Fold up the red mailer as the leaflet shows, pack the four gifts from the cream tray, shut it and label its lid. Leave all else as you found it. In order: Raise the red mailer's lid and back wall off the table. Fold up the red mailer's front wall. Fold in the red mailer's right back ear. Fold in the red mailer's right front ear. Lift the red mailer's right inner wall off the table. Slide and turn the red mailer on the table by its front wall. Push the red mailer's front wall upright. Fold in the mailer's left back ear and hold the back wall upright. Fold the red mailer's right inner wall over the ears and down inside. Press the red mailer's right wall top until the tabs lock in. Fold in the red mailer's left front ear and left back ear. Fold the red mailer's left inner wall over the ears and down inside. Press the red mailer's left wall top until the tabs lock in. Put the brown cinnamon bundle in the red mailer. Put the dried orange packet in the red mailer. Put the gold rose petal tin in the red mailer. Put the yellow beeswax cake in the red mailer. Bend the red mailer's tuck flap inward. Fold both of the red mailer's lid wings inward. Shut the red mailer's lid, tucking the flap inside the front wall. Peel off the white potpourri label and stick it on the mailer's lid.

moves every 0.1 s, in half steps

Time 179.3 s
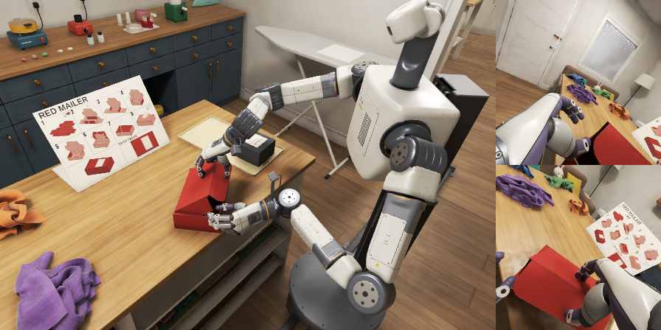C539 R483681463505600500401505513061t514510625i524585625m506586625r490540563l478540557e529649538 L487687425413533537544514589032t516479624i524432625m506432625r490460565l479460559e585685365

Rr500501497l501501498 L525482426t499495500e536452431
R500502500t500504500i500497500m500496500l501501498 L517484441
Rt500502500m500497500r500501498 L509490468
Rt500501500i500499500m500498500 L502498491
Rt499500500m500499500r500500501l500499500
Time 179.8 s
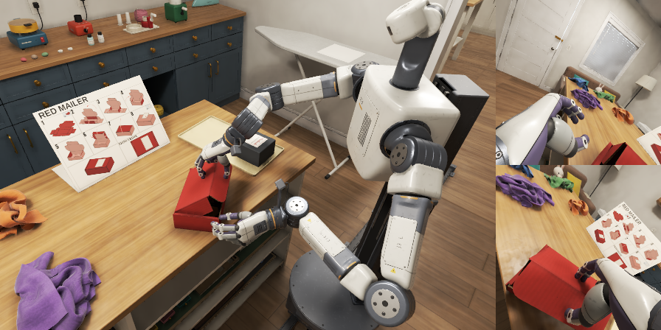C539 R483681463505600500401505513058t514510625i524583625m506585625r490542560l479541554e529649538 L490685416413533538544514589028t515475624i524432625m506432625r490460566l479461559e591678354

Rt500499500i499500500l500499501
Rr500499502l500499502
Rr500500502
Rr500500502l500500502
R502506501501498508500t500503500i501498500m500497500r500500501 L497496500494506495500t500497500i500501500m500501500
R502512501503496521500t500504500r500500499l501500499 L493490496484516488500t501489498i499504499m500504499r500500498l500500499
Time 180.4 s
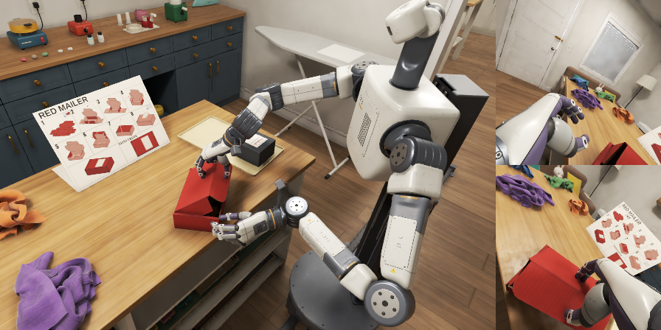C539 R483681463503600500401503512059t514509625i523583625m506584625r490541563l478540557e529649539 L490685416414534538545514588027t515475624i524432625m506432625r490460566l479461559e591678354

R504516501504496532500t500506500i500497500m500496500 L488486495476524482500t500496499i500502500m500502500r499500500l500501500
R504516501504498535500t499507500i500496500m500496500 L487484494475528481500t501489497i499506499m500506498r500500498l500500498
R504518501504498535500t501507500 L486484495475528481500t499505501i501499501m500499501r500500501l500500501
R502518501504500532500t501507499i500496499m500497499 L486484495475528481500r500500501
R502518501504500532500t501507499i500496499m500496499 L486486495475528481500t499507502
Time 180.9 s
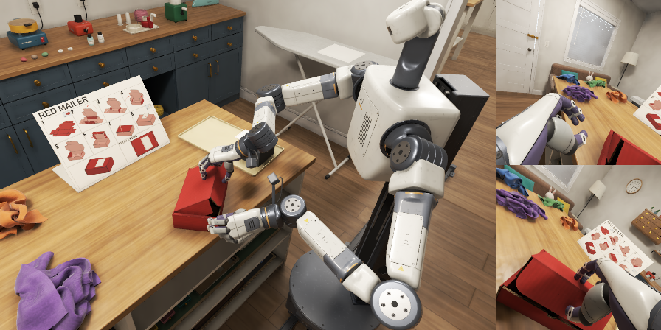C539 R483684463476597503403476510049t515515625i524579625m506580625r490541562l479540556e531653541 L488682415430555546566523572020t515470623i524435625m506435625r490460565l479461559e587664345

R502516501504500532500i500495499m500495499e505510504 L486484495475526481500i500499500
R502516501502500534500t500505500i500496500e504510501 L486486495475526481500
R500516500502500534500t500505500i499496500e504510498 L486486498475526481500
R503522500504500532500t500506499m500497500 L486486498475528481500
R508528499505500534500i500496500m500497500 L486486498473528479500
